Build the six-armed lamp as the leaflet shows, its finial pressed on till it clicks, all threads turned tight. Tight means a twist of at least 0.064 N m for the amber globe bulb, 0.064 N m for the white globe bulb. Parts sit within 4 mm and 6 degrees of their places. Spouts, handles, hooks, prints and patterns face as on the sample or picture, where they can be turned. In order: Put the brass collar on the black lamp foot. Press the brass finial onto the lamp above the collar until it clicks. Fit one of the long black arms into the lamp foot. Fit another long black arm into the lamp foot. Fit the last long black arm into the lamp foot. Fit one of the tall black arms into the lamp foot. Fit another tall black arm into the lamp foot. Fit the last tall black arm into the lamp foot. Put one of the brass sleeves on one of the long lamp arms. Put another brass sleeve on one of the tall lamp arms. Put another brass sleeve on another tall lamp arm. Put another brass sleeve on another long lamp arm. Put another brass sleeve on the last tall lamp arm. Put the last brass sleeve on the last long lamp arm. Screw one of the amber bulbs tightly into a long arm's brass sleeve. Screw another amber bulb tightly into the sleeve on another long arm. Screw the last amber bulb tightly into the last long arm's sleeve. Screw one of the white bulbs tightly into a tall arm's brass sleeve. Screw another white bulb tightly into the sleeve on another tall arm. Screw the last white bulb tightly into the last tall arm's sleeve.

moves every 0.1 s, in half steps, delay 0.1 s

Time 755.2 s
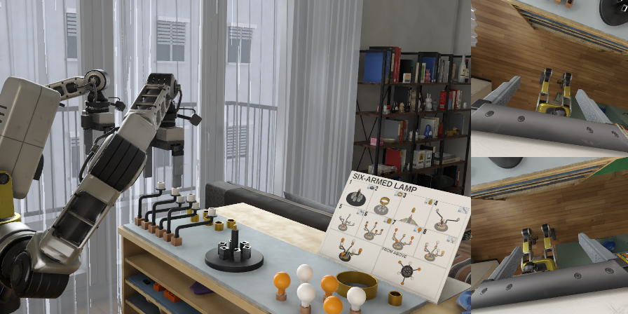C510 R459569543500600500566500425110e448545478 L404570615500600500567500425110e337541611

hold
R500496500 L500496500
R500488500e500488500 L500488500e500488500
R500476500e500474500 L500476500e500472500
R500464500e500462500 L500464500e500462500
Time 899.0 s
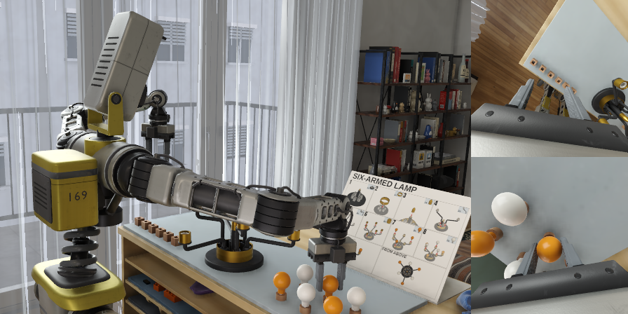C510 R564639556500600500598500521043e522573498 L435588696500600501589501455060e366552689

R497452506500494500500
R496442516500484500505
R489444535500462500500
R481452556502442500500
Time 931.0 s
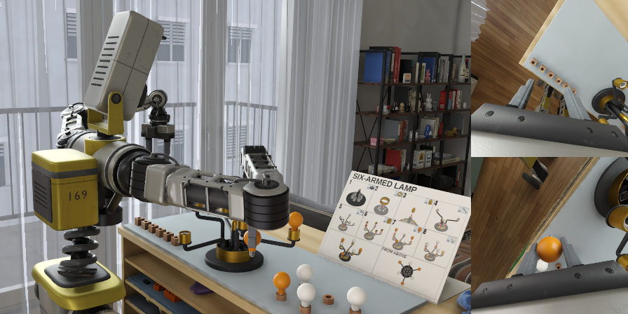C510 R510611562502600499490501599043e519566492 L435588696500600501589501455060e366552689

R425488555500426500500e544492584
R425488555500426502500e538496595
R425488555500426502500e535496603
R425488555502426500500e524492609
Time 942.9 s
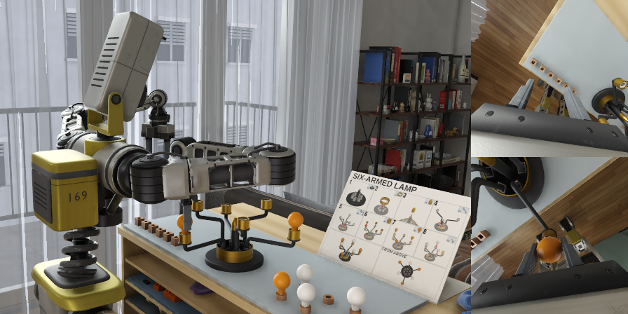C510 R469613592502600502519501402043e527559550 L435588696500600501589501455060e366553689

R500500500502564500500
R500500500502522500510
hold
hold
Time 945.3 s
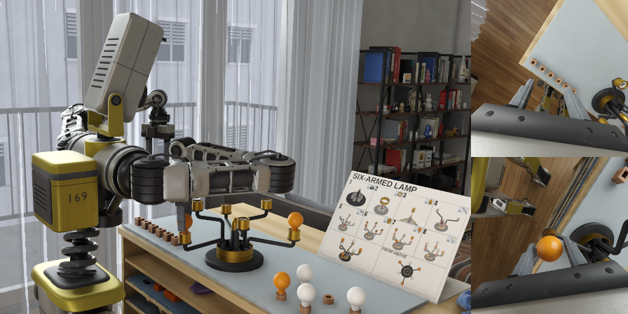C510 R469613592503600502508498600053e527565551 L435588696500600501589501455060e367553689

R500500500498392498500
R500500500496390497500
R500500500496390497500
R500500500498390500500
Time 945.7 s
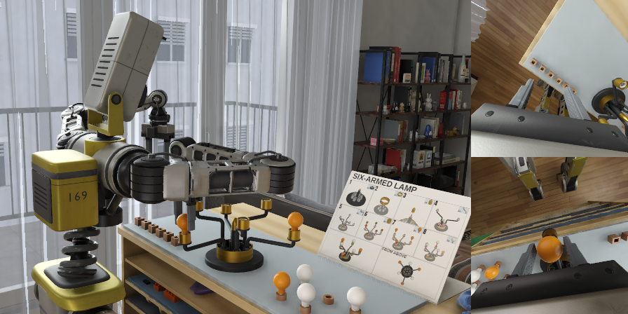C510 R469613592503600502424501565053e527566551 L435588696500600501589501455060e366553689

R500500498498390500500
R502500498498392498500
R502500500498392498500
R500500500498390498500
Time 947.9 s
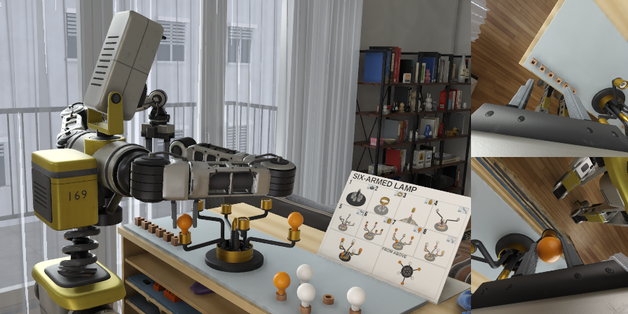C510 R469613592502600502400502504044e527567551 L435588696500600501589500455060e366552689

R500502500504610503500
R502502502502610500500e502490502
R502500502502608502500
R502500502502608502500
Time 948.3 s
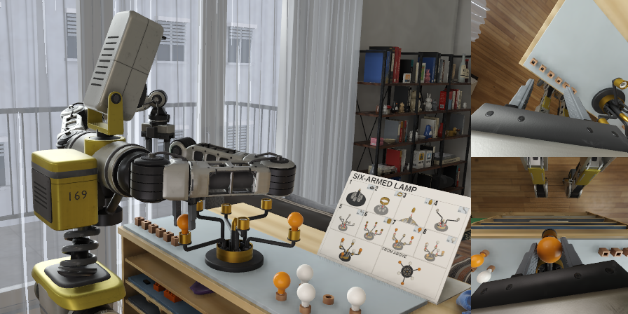C510 R468613592503600502428500570044e527566551 L435588696500600501589501455060e366553689

R502502500502610500500
R500502500502610500500
R500502502504610503500
R502502502504610503500
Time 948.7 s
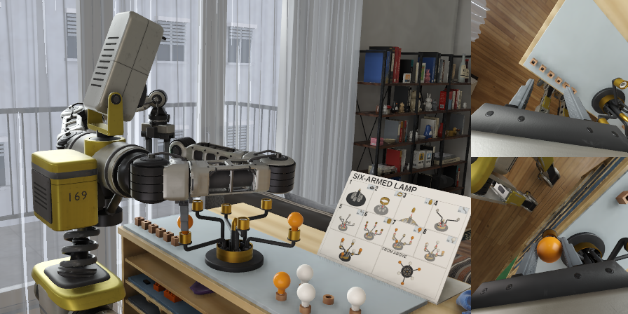C510 R469613592503600502503498600044e527565551 L435588696500600501589500455060e366553689

R502502500502610502500
R502502500502610502500e498488500
R502502500502608500500
R502500500502608500500
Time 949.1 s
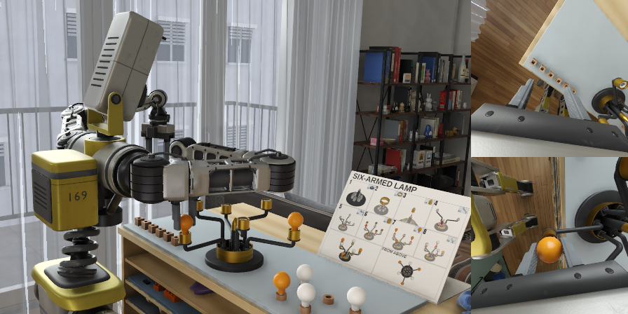C510 R469613592502600502577497564044e527563551 L435588696500600501589500455060e366553689

R502500500504610503500
R502500500504610503500
R500502500502610500500
R500502500502610500500
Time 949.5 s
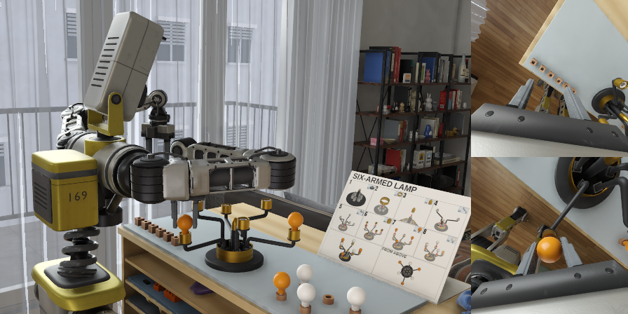C510 R469613593502600502597499477044e527562551 L435588696500600501589501455060e366553689

R500500500504608503500
R502500500504608503500
R500500500502610502500e500488498
R500500500502610500500
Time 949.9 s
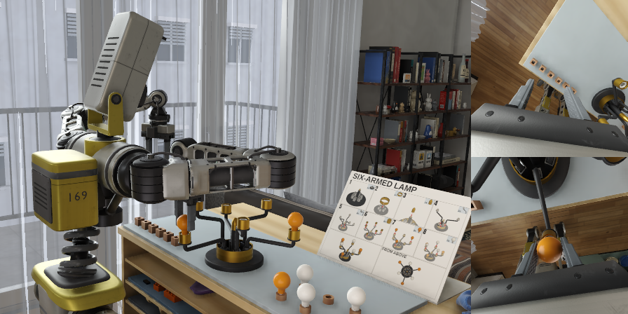C510 R469614593502600502557501418044e527561550 L435588696500600501589501455060e366553689

R500502498502610500500
R500502498502602502500
R500500500502564502500
hold
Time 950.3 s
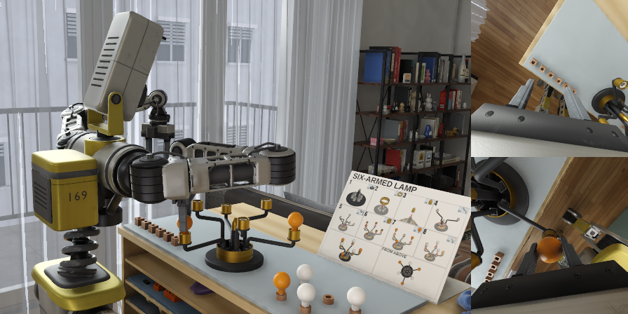C510 R469614592502600502474502404044e527559550 L435588696500600501589501455060e366553689

hold
hold
R500500500500500500510
hold
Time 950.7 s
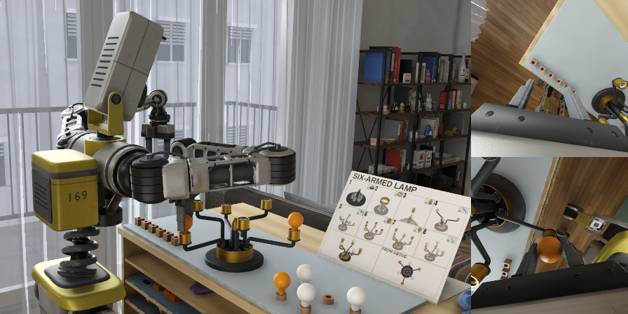C510 R469614592502600502470503405044e527559550 L435588696500600501589501455060e366553689

hold
hold
R500500500500476500500
R500500500498436498500
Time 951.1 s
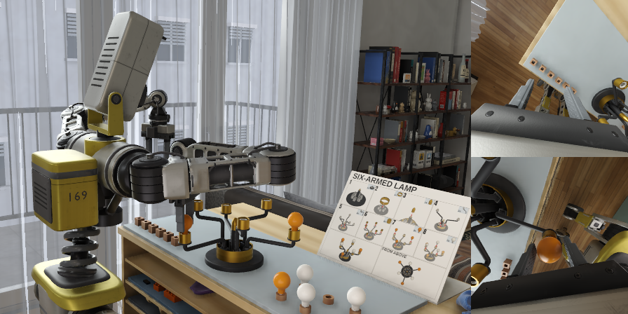C510 R469614592502600502477503403054e527560550 L435588696500600501589501455060e366553689

R500500500498410498500
R500500502498402498500
R502500500496400497500
R500500500496400497500
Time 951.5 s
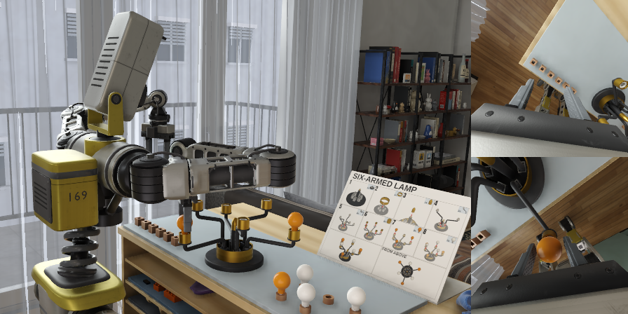C510 R469614593502600502538501408054e527561550 L435588696500600501589501455060e366553689

R500500500498400500500e498498500
R500500500498400500500
R500500500498400498500
R498500500498400498500
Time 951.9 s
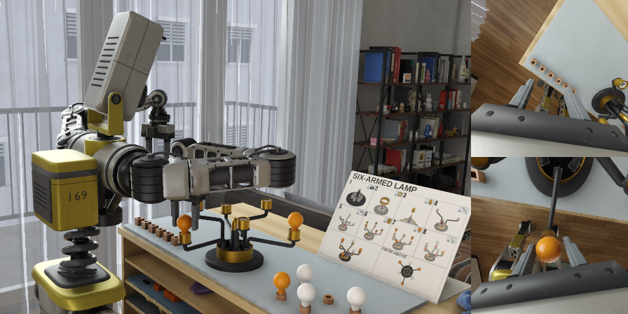C510 R469614593502600502595499468054e527562550 L435588696500600501589501455060e366553689

R498500500496400497500
R500500500496400497500
R500500500498400498500
R500502500498400498500
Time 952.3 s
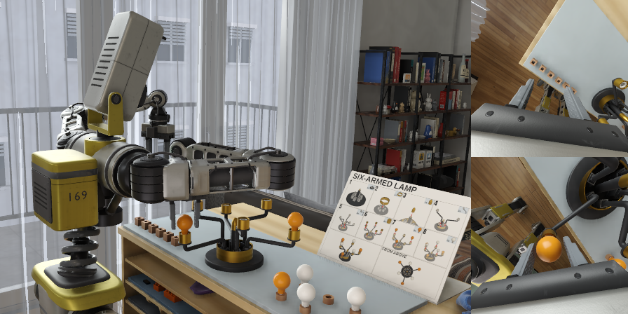C510 R469614593503600501594497534054e527563551 L435588696500600501589501455060e366553689

R500502500498400498500
R500500500498400500500
R500498500496400497500
R500500500496400497500
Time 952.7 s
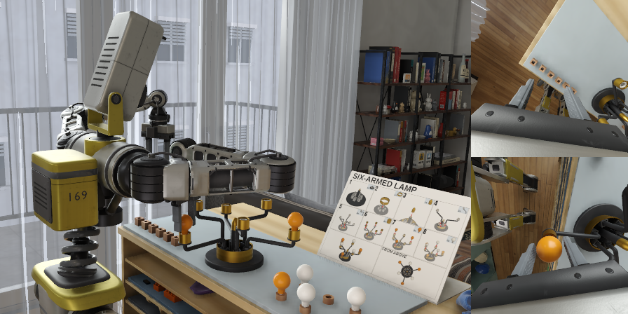C510 R469614593503600502536497593054e527564551 L435588696500600501589501455060e366553689

R500500500498422500500
R500500500500462500500
hold
hold
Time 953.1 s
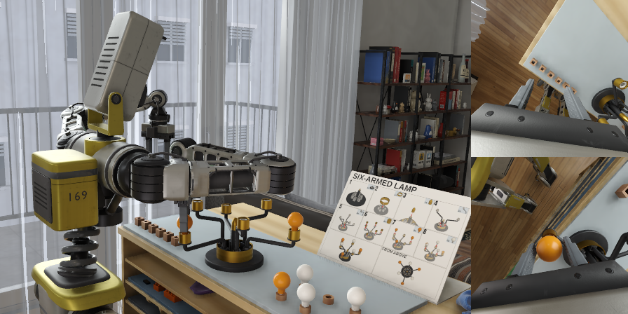C510 R469614593502600502500498600054e527565551 L435588696500600501589501455060e366553689

R500500500500502500489
hold
hold
R500500500500500500497
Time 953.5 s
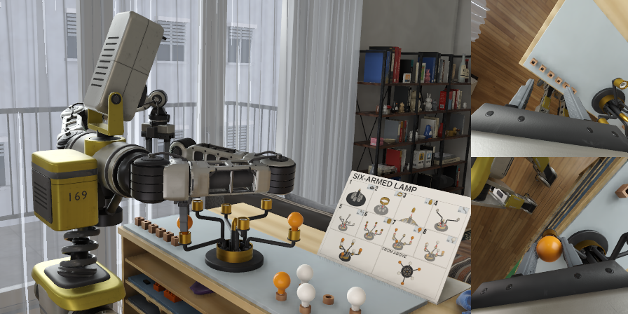C510 R469614593503600502501498600043e527565551 L435588696500600501589501455060e366553689

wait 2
R500500500500506500500
R500500500502542500500
R500500500502580500500e502490498
R500500500502596502500
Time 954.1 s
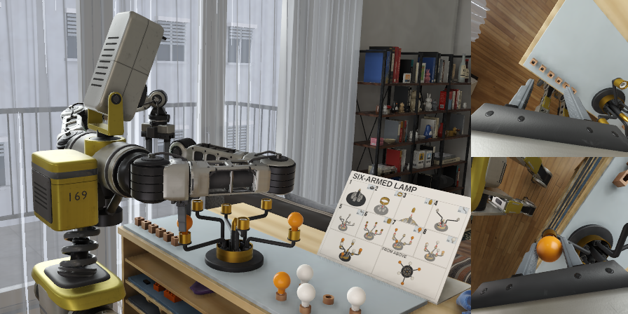C510 R469614592503600502523497597043e527565551 L435588696500600501589501455060e366553689

R500500500502598502500
R500500500502598502500
R500500500502598500500
R502500500502600500500
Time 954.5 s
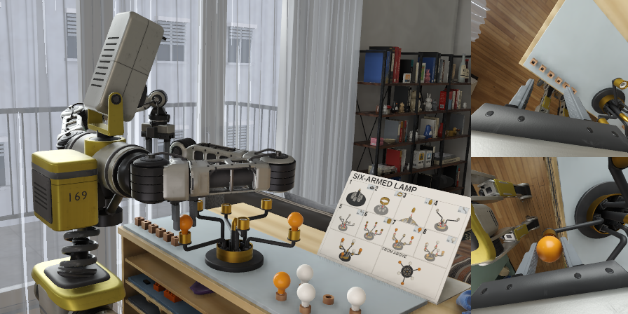C510 R469614592502600501583497556043e527564551 L435588696500600501589501455060e366553689

R502500502504600503500
R502500502504598503500
R502500500502598500500e503488496
R502502500502600500500
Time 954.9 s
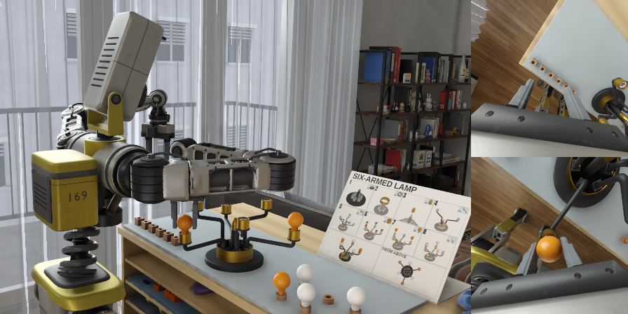C510 R469614593502600502599499484043e527563551 L435588696500600501589501455060e366553689

R502502500502600500500
R502500500502598500500
R502500500502592500500
R502502500502558500500
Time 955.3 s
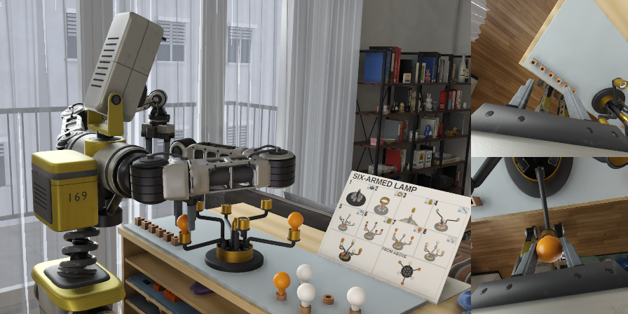C510 R469614593502600502556500417045e527561551 L435588696500600501589500455060e366553689

R500502498500522500500
hold
hold
R500500500500502500511
hold
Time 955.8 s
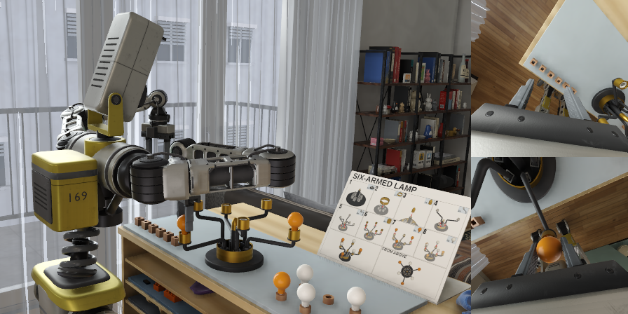C510 R469614593502600501548500412043e527561551 L435588696500600501589500455060e367553689

hold
hold
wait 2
R500488500
R500472500
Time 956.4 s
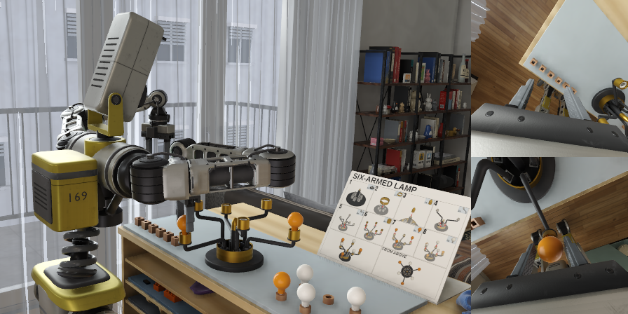C510 R469614593502600501547500412054e527560551 L435588696500600501589501455060e367553689

R500450500
R500436500
R500444500
R500464500
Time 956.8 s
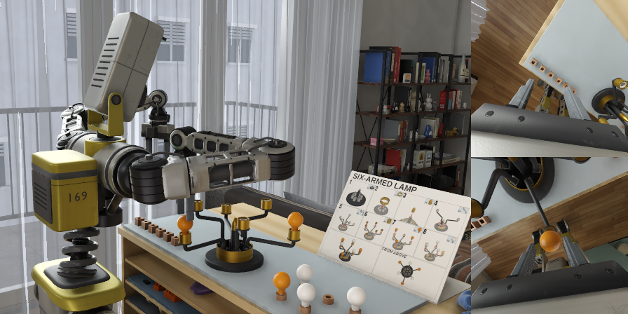C510 R469602593502600502547500412054e526553550 L435588696500600501589501455060e366553689

R500484500
R500496500
hold
hold
B500500505
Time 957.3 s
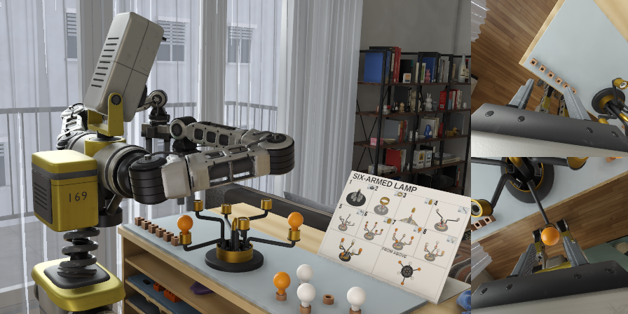C510 R469599593502600501548500412054e526552550 L435588696500600501589501455060e366553689

B500500516
R500500500 B500500527
B500500527
L498500500 B500500515
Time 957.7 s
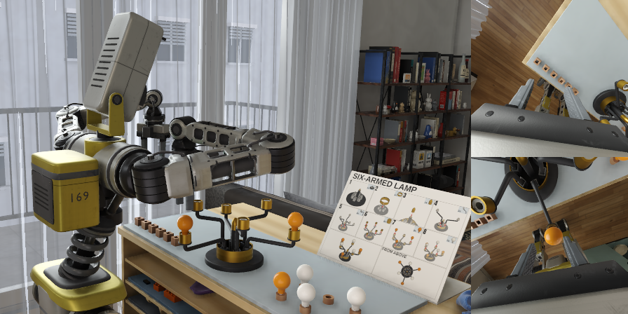C510 R467599596502600502552500415054e527552558 L428588697500600501592501460060e359553686

hold
hold
L502500500
hold
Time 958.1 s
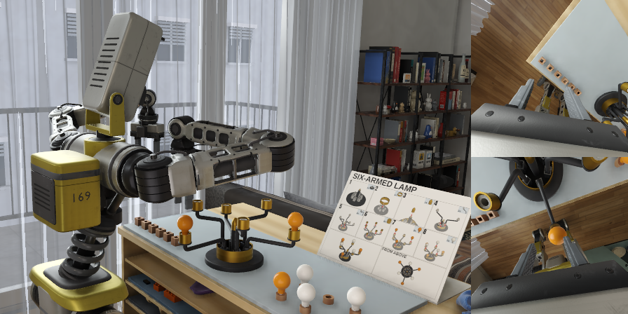C510 R467599596502600502554500416054e527552558 L426588697500600501592500462060e358553686

hold
R507492495500494500500
R518486489500486500505
R542496478500470500500
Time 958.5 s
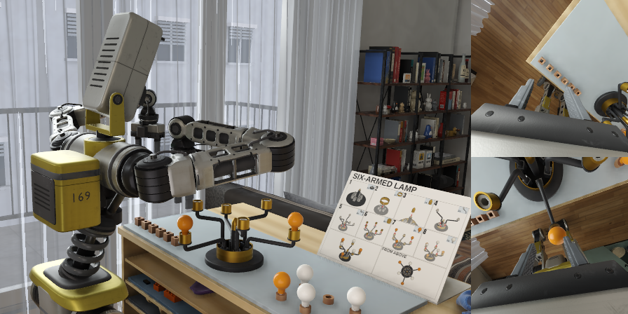C510 R467598596502600502555500417054e527552557 L426588698500600500592500462060e358553686

R564514465500454502500
R577530457498444502500
R584538454498438500500
R584542454500438500500
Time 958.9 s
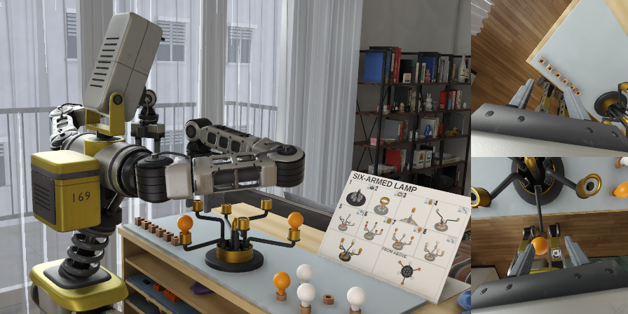C510 R482602588501600502582501442059e532562533 L426588697500600500592500462060e358553686

R582542454500438500500
R582542452498436498500
R584540454498436498500
R584540454500436500500
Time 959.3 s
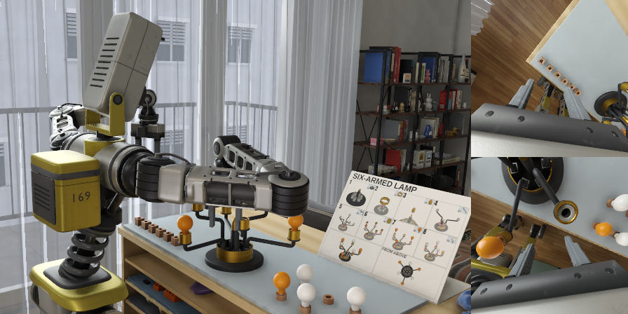C510 R499610579500600502598500480059e529568514 L426588697500600500592500462060e358553686

R584542454500438500500
R584542454498438498500
R584540454498436498500
R580538456498438498500
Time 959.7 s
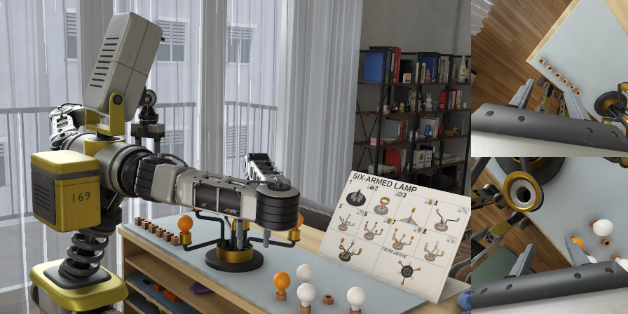C510 R520620567499600500595501533059e520570494 L426588698500600500592500462060e358553686

R573536461500444498500
R553528472500460500500
R533516481498474500500
R515506492500486498500
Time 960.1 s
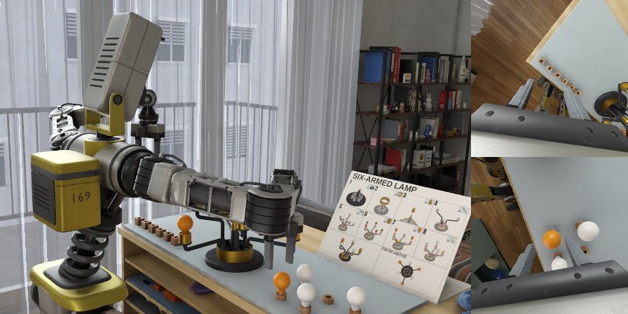C510 R534627560499600500577501564059e517569490 L426588697500600501592500462060e358553686

R504502499
hold
hold
R498512502
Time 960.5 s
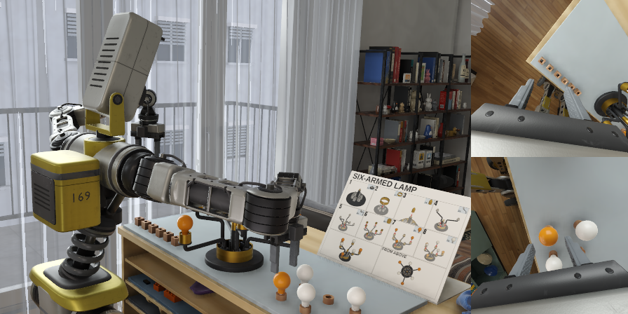C510 R535628559500600500574500567059e517569489 L426588698500600501592500462060e358553686

R496528501
R496542501
R496548501
R498540502498502500500
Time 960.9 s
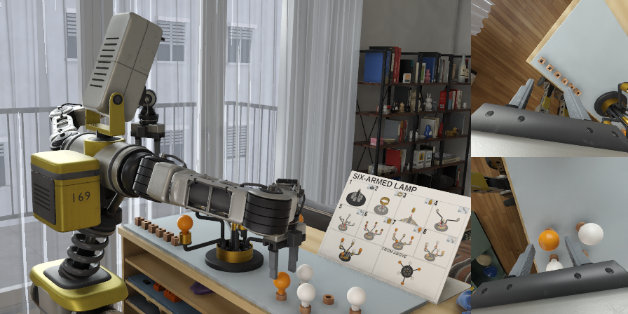C510 R534633559500600500575500567059e517570489 L426588698500600501592501462060e358553686

R500526500
R500514500500500500500
hold
hold
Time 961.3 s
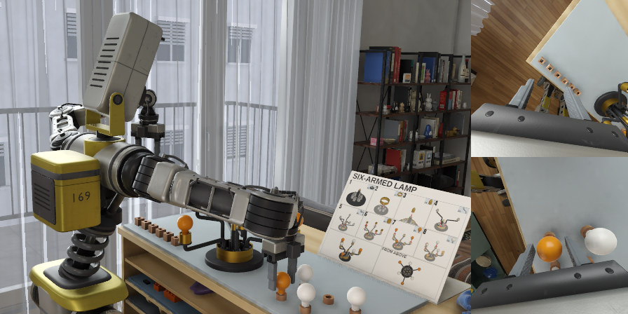C510 R534640559500600499575500566059e518572491 L426588698500600501592501462060e358553686

R500498500500500500482
hold
hold
hold
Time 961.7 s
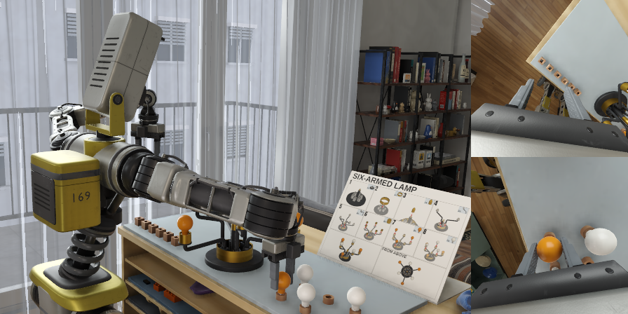C510 R534640559500600500575500566044e518572491 L426588698500600501592501462060e358553686

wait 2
R500486500500500500496
R500468500
R500446502
R497428506500498500505
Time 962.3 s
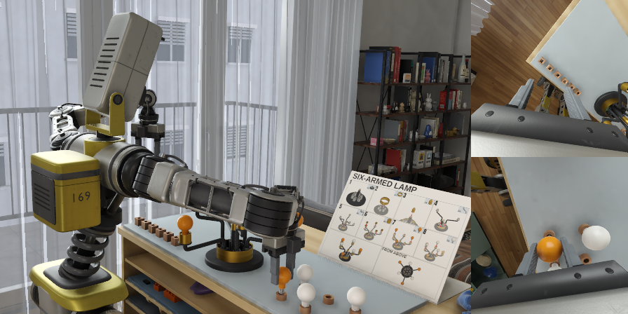C510 R534635559500600499575500566043e518571490 L426588698500600501592501462060e358553686

R493414519500490502500e512486514
R486412538500480502500e525486536
R478430565500468500500
R470452586500458500500
